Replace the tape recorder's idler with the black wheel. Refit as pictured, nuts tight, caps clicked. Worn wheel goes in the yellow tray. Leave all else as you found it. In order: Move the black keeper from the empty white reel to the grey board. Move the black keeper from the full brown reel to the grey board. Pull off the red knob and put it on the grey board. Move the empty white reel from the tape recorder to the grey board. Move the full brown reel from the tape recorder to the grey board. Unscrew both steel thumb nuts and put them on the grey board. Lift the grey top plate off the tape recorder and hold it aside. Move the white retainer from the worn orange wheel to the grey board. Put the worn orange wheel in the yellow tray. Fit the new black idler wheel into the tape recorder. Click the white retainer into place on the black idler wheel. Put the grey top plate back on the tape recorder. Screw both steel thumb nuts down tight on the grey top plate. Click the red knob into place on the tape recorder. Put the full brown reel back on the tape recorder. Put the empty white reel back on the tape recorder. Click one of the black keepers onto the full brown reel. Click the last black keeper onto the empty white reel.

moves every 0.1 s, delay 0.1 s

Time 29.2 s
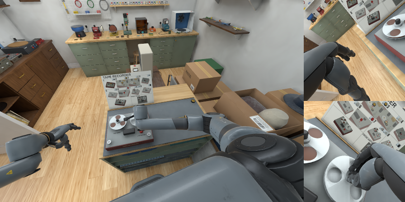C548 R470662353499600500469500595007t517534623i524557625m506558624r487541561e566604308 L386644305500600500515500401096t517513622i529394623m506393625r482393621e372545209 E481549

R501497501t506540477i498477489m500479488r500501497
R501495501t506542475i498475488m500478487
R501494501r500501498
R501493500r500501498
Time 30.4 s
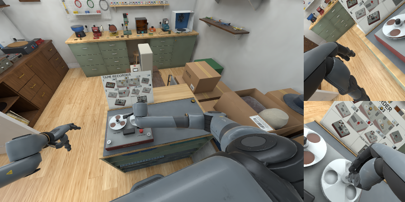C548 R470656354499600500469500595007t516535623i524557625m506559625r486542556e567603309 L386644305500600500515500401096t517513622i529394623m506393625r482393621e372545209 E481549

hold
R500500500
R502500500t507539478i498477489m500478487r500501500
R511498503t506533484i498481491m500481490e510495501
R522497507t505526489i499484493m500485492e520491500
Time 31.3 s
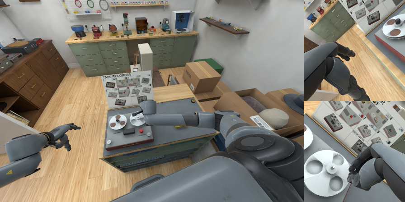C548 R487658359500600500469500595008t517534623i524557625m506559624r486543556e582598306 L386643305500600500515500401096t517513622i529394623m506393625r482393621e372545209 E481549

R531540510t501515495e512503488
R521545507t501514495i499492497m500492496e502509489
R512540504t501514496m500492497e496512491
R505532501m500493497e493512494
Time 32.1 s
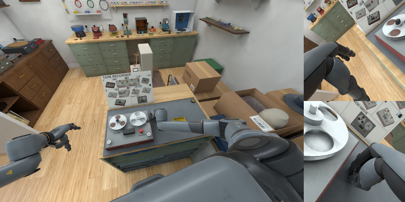C548 R500684364500600500469500595009t517533623i524557625m506558624r486543556e582603300 L386643305500600500515500401096t517513622i529394623m506393625r482393621e372545209 E481549

hold
hold
Rt501507499i500497499m500497499
R500500500t500501500i500501500m500499500
Rt500499500m500501500
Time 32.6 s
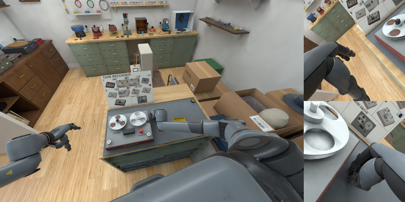C548 R500684364499600500469500595010t517532624i524558625m506559625r486543556e582603300 L386643305500600500515500401096t517513622i529394623m506393625r482393621e372545209 E481549

Rt500499500i500502500m500502500
Rt500498500i500502500m500502500
R500499499t500498500i500503500m500503500
R500492499t500491499i501512499m500510499r500498504
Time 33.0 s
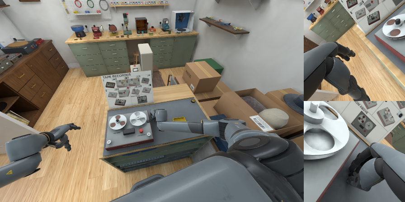C548 R500684364500600500469500595015t517530624i525560625m506561625r486543556e582603300 L386643305500600500515500401096t517513622i529394623m506393625r482393621e372545209 E481549

R500483500t500493500i501510500m500508500r500497506
R498473500t500496500i501507500r500497506
R495465499r500499506e508486507
R486458496t500501500e503487511
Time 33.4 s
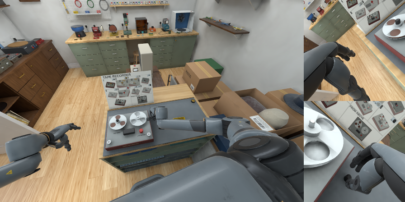C548 R499673363499600500469500595030t517523624i526570625m506569625r487540563e585599302 L386644305500600500515500401096t517513622i529394623m506393625r482393621e372545209 E481549

R476456494500500500500t500501500r500500503e495491513
R466461492r500500502e484498514
R458468490e474504515
R453477488e466508515
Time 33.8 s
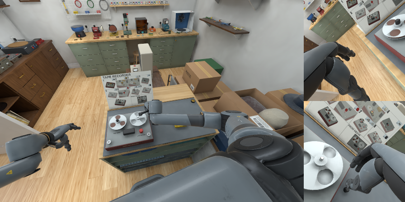C548 R485656360499600500469500595029t517524624i526570625m506569625r487540566e579598308 L386644305500600500515500401096t517513622i529394623m506393625r482393621e372545209 E481549

R450483487e461509513
R449488487e456508511
R448493487e454507509
R448497487e452506506
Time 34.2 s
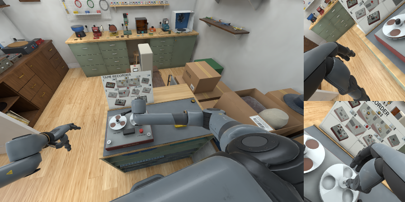C548 R462651354499600500470500595029t517524624i526570625m506569625r487540567e560602313 L386644305500600500515500401096t517513622i529394623m506393625r482393621e372545209 E481549

R448500486e451505503
R449503487e452503500
R453507488e454501497
R463509491
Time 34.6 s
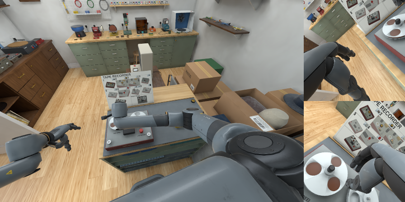C548 R440652347500600500470500595029t517524624i526570625m506569625r487540567e539603312 L386643305500600500515500401096t517513622i529394623m506393625r482393621e373545209 E481549

R476510493
R489506497
hold
R501500500
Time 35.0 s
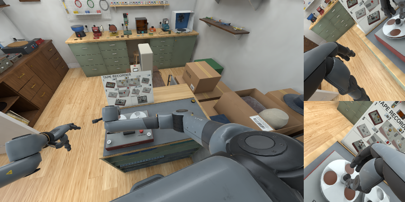C548 R433655346500600500469500595029t517524624i526570625m506569625r487540567e532603311 L386643305500600500515500401096t517513622i529394623m506393625r482393621e373545209 E481549

hold
R500502500
R500508499
R501513499
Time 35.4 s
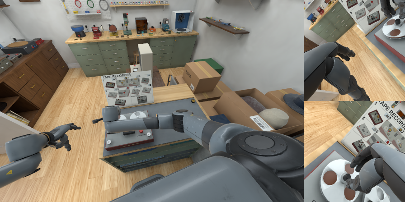C548 R433656345499600500469500595029t517524624i526570625m506569625r487540567e532603310 L386643305500600500515500401096t517513622i529394623m506393625r482393621e373545209 E481549

R501515500
R501513500
R501507500
R500502500
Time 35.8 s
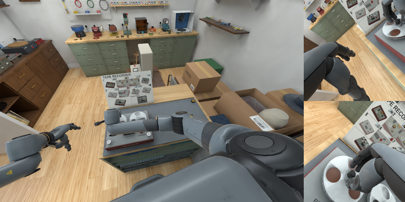C548 R434662345499600500469500595029t517524624i526570625m506569625r487540567e532605309 L386643305500600500515500401096t517513622i529394623m506393625r482393621e372545209 E481549

hold
hold
Rt500503500i500496500m500497500
R500500500t500505500i499494500m500494500
Rt500505500i499494500
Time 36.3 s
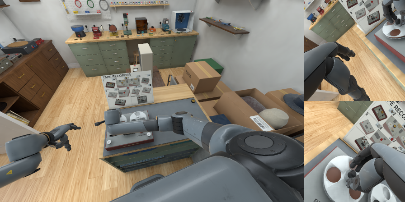C548 R434662346499600500469500595024t517527624i525567625m506567625r487540567e531605309 L386643305500600500515500401096t517513622i529394623m506393625r482393621e372545209 E481549

Rt500505500i499493500m500494500
Rt500504500i499493500m500494500
Rt500505500i499493500m500494500
Rt499500500i500497500m500494500
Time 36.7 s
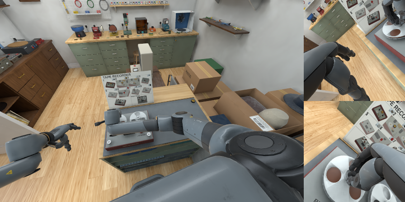C548 R434662346499600500469500595013t517531624i525560626m506559625r487540567e531605309 L386643305500600500515500401096t517513622i529394623m506393625r482393621e372545209 E481549

Ri500498499m500494500
Rt501511497i499492497m500495497
Rt504529489i499483494m500488493r500500497
Rt507543477i498476489m500481488
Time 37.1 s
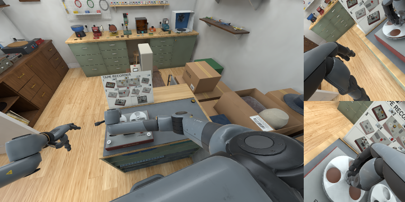C548 R434662346499600500469500595009t516532624i525558625m506556624r487540566e531605309 L386644305500600500515500401096t517513622i529394623m506393625r482393621e373545208 E481549

Rt506538482i498478491m500484491r500500497
Rt505533485i498480491m500486492r500500497
Rr500500497
Rr500500497
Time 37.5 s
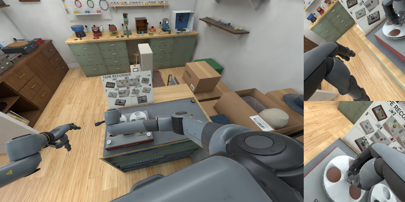C548 R434662346499600500469500595008t516533623i525558625m506556624r487540562e531605309 L386643305500600500515500401096t517513622i529394623m506393625r482393621e372545209 E481549

hold
R500497499t506533485r500500497
R500495499
R500494500t507535483i498478490m500485491r500501498
R500492500t507538480i498476489m500483490
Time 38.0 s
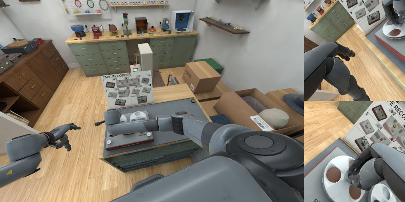C548 R434661345499600500469500595007t516534623i525558625m506556624r487540558e532604309 L386644305500600500515500401096t517513622i529394623m506393625r482393621e373545208 E481549

R501495499r500501499
R500496500t507532485i498479491m500486492r500501499
R500496501t507531486r500501499
R500495500r500501499
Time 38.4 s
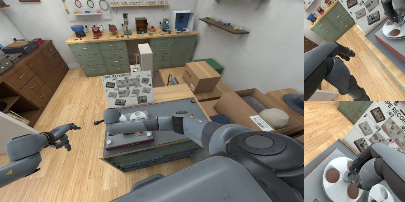C548 R433659346499600500469500595007t516534623i525559626m506556624r487542557e532604309 L386643305500600500515500401096t517513622i529394623m506393625r482393621e372545209 E481549

R501493500
R501492500e501496504
hold
hold
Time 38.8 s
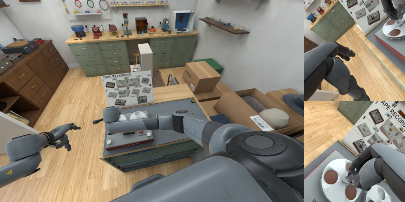C548 R434656346499600500469500595007t516534623i525559626m506556624r486542556e532603311 L386644305500600500515500401096t517513622i529394623m506393625r482393621e372545209 E481549

hold
hold
R511496497t505525490i499482493m500490495r500501500
R524492494t505520493i499485494m500492496
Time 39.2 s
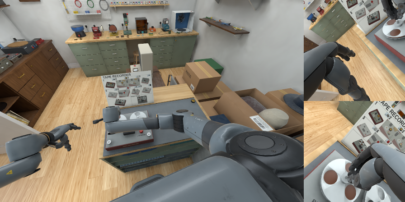C548 R436655345499600500469500595007t517534623i525559626m506556624r486543556e534603311 L386644305500600500515500401096t517513622i529394623m506393625r482393621e373545209 E481549

R538490491t504518494i499486495m500493497
R547489490e546503500
R551490489m500494497e550500498
R551492488t502517494m500495497e550498494
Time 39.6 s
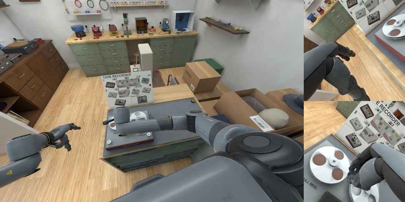C548 R454651341499600500469499595008t518533623i525560626m506556624r486543556e553605311 L386643305500600500515500401096t517513622i529394623m506393625r482393621e372545209 E481549

R552496488t502516495i499487496m500496498e551496490
R552499488t502515495e551494487
R552503488e550491484
R552507488t502514496i499487495m500496498e549487481
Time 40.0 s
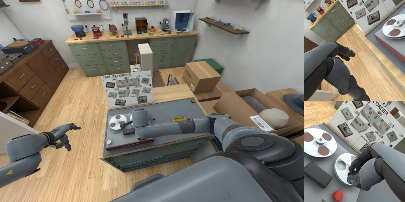C548 R477650336499600500469499595008t518533623i525560626m506556624r486543556e577602305 L386644305500600500515500401096t517513622i529394623m506393625r482393621e373545209 E481549

R551513488t502513496e547484479
R548520489e542483477
R542529490t501512497i499489496m500498499e533486478
R535537491t501509498i499491497m500499500e524491479
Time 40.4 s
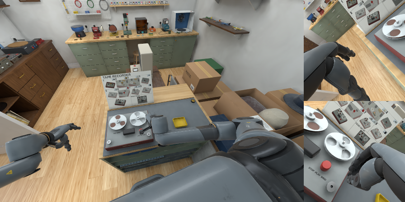C548 R498658332499600500469500595009t518532624i525559626m506556624r486543556e595595296 L386643305500600500515500401096t517513622i529394623m506393625r482393621e372545209 E481549

R527544494e513500482
R519547496t502510497e504507486
R510542497e497511490
R504533499t502512497i499490497m500498499e494512493
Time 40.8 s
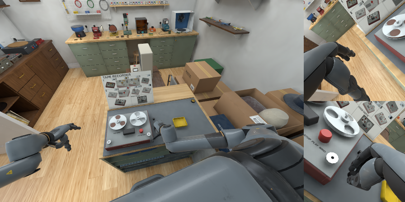C548 R507678330500600500469500595010t517532624i525559626m506556625r486543556e598597289 L386644305500600500515500401096t517513622i529394623m506393625r482393621e372545209 E481549

R501523500t502513496e494509496
R500514500i499489496m500497498e496506498
R500506500t502512497i499490496m500498499e498503499
Rt501509498i499491497e500501500
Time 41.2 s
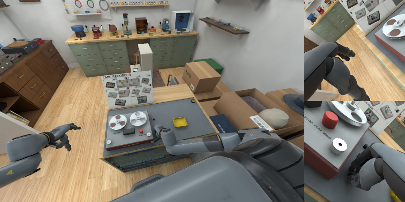C548 R507684330499600500469500595009t517532624i525559625m506556624r486543556e596600288 L386644305500600500515500401096t517513622i529394623m506393625r482393621e372545209 E481549

R501502499500500500500t502511497
Rt502513496i499490496
Rt502514496i499489496m500497499
Rt501510497i499492497m500498499
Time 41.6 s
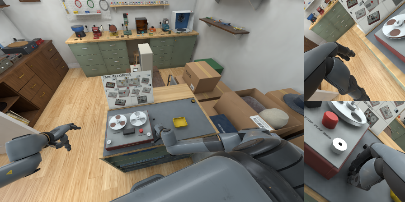C548 R507684330499600501469499595009t517532624i525559625m506556624r486543556e596600288 L386644305500600500515500401096t517513622i529394623m506393625r482393621e372545209 E481549

R500501499t500503499i500497499m500499499
Rt500499500i500501500m500501500
R500501500t500498500i500501500m500501500
Rt500498500i500502500m500502500
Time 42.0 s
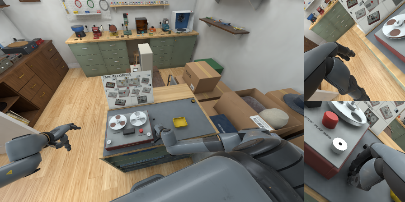C548 R507684330499600501469499595012t517531624i525560625m506557624r486543556e596600288 L386643305500600500515500401096t517513622i529394623m506393625r482393621e372545209 E481549

Rt500497500i500503500m500503500
R500499500t500494500i501508500m500508500r500499502
R500493500t500488500i501515500m500512500r500499505
R500484500t500489500m500512500r500499505
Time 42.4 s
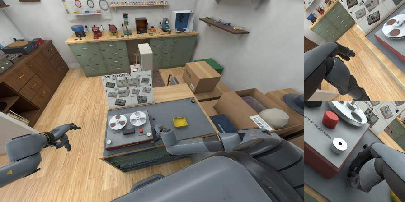C548 R507683330499600500469500595025t517525624i525567625m506565624r487542558e597600288 L386643305500600500515500401096t517513622i529394623m506393625r482393621e372545209 E481549

R499475500500499500500t500495500i501506499r500499505
R497468500500497500500r500499505
R491463500500492500500t500502500r500499504e506482512
R484461500500487500500i500499500r500499503e503480518
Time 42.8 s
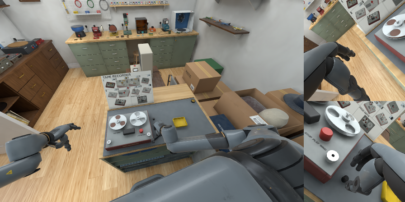C548 R505670330499600501463499593037t517520624i526573624m506573624r487541565e600594291 L386643305500600500515500401096t517513622i529394623m506393625r482393621e372545209 E481549

R481469501500484499500r500499502
R479478501500483499500
R479486500500482500500
R479490500500482501500
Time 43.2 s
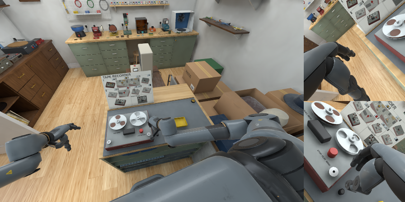C548 R496659329500600501441499581035t517521624i526573624m506573624r487540567e598588298 L386643305500600500515500401096t517513622i529394623m506393625r482393621e373545209 E481549

R480494501499483500500
R480497501499483500500
R479499500500482500500
R479501501500482500500
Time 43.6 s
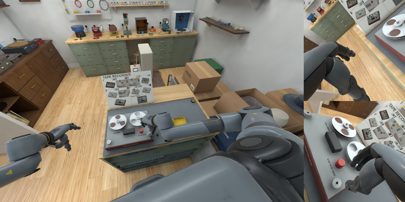C548 R487657329500600501421500562035t517521624i526573624m506573624r487540567e594586305 L386643305500600500515500401096t517513622i529394623m506393625r482393621e372545209 E481549

R480504501500483500500e486494517
R481506500500484501500e485494516
R486508500500488501500
R490508500500492500500
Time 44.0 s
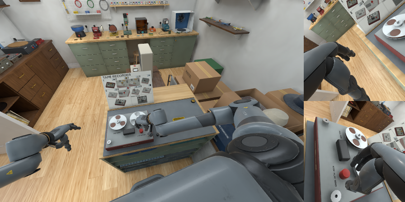C548 R479660330499600501409499542035t517521624i526573624m506573624r487540567e587585311 L386644305500600500515500401096t517513622i529394623m506393625r482393621e372545209 E481549

R495506500500496500500
hold
hold
hold
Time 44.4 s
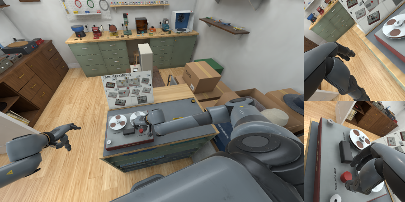C548 R478662330499600501408499538035t517521624i526573624m506573624r487540567e586585312 L386644305500600500515500401096t517513622i529394623m506393625r482393621e372545209 E481549

R501508499499500500500
R501516499
R500518499
R500515500
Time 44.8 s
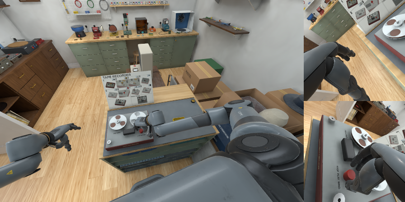C548 R478667329500600500408500538035t517521624i526573624m506573624r487540567e585588311 L386644305500600500515500401096t517513622i529394623m506393625r482393621e372545209 E481549

R500508500
R500502500
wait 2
Rt500503500i500498500m500498500
Rt500505500i500496500m500495500
hold
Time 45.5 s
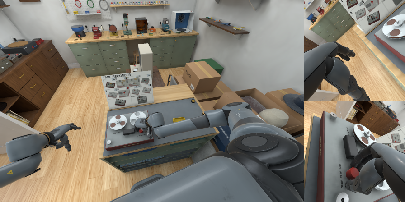C548 R478670329500600500408500538033t517522624i526572624m506572624r487540567e584590311 L386644305500600500515500401096t517513622i529394623m506393625r482393621e372545209 E481549

Rt500504500i500496500m500495500
Rt500504500i500496500m500495500
Rt500504500i500496500
Rt500501500i500496500m500495500
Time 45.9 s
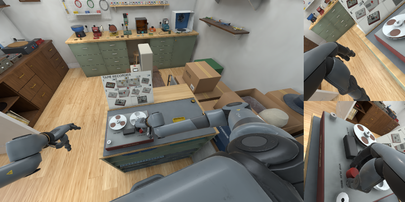C548 R478670329500600500408500538023t517527624i525567624m506565624r487540567e584590311 L386644305500600500515500401096t517513622i529394623m506393625r482393621e372545209 E481549

Rt500499500i500501500m500498500
Rt502517495i499493498m500493497r500500499
Rt504535486i499484495m500485493r500500497
Rt505540481i498481493m500482491
Rr500500497
Rt506539481i498479492m500481491r500500497
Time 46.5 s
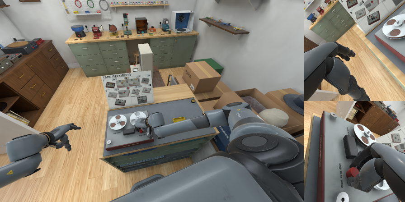C548 R478670329499600500408500538017t516531623i525565624m506563624r487540564e584590311 L386644305500600500515500401096t517513622i529394623m506393625r482393621e372545209 E481549

Rr500500497
Rt507540480i498478492m500480490r500500497
R500499500500499500500
R500497500t507541478i498478491r500500497
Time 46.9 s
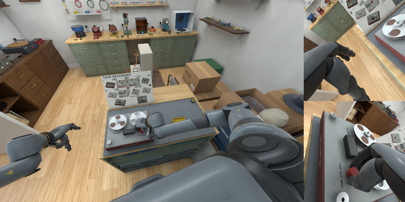C548 R478670329499600500408499538017t516531623i525565624m506563624r487540561e584589311 L386644305500600500515500401096t517513622i529394623m506393625r482393621e372545209 E481549

R500495500t507542478i498477491m500479489
R500493500t507543477r500501498
R500493500
R500496500
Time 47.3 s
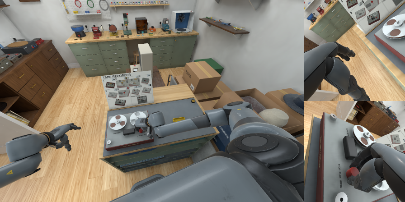C548 R478668329499600500407499538017t516531623i525565624m506563624r487541558e585588311 L386644305500600500515500401096t517513622i529394623m506393625r482393621e372545209 E481549

R500497500t508542477i498476490r500501499
R500496500
R500495500
R500492500
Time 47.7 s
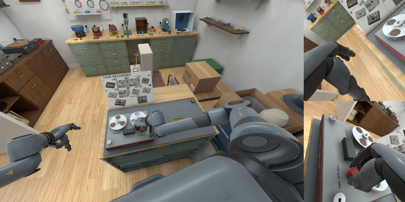C548 R478666329499600500407499538017t515531623i525565624m506563624r487542557e585587311 L386644305500600500515500401096t517513622i529394623m506393625r482393621e372545209 E481549

R500491499
hold
R500498500
hold
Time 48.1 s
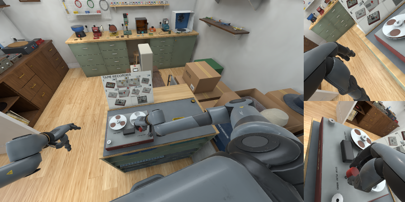C548 R478663329499600500407499538017t515531623i525565624m506563624r487542557e586586312 L386644305500600500515500401096t517513622i529394623m506393625r482393621e372545209 E481549

hold
R506493500500504500500t509540479i498478491m500480489r500501499
R512486500500508500500t508534485i498481494m500483492
R519487500500512500500t506527489i499485495m500486494
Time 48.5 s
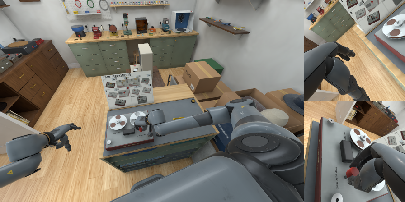C548 R480661329499600500409499541017t516531623i525565624m506563624r486542556e589585310 L386644305500600500515500401096t517513622i529394623m506393625r482393621e373545209 E481549

R525491500500516500500t504522492i499488496m500489495
R527495500500518500500t502519494i499489496m500491496
R527499500500518500500t502516495i499489497m500492497
R527502500500517500500t501515496i499490497m500493497e515498484
